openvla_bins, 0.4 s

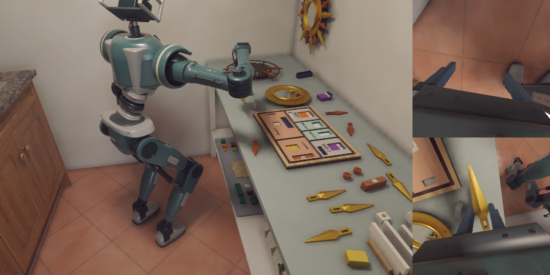R 165 -209 1433, 3 83 56, -99 9 -8, 33. L -495 125 2074, 2 83 56, 72 37 -59, 110. Base. Camera 1532, -4 -83 -56

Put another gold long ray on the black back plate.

141 83 195 128 155 146 52 128 128 128 128 128 128 255 128 128 128
